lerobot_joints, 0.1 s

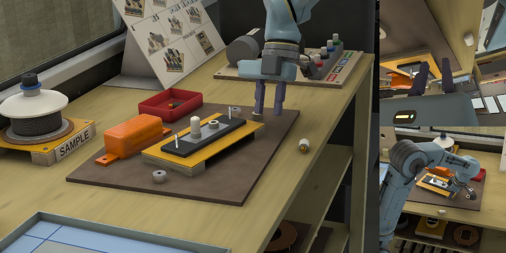R joints 47 23 12 105 -8 79 -146, 429 -212 923, -1 39 -92, -99 15 8, 28. Torso joints 395. Camera 97 807 1331, 42 -83 -38, -90 -43 -6
{"j1.pos": 46.8, "j2.pos": 22.6, "j3.pos": 11.9, "j4.pos": 105.4, "j5.pos": -7.7, "j6.pos": 79.3, "j7.pos": -145.6, "grip.pos": 39, "t1.pos": 395.2}

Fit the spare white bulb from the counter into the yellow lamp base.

{"j1.pos": 52.8, "j2.pos": 21.2, "j3.pos": 15.2, "j4.pos": 110.9, "j5.pos": -9.8, "j6.pos": 82.6, "j7.pos": -163.5, "grip.pos": 39, "t1.pos": 395.2}
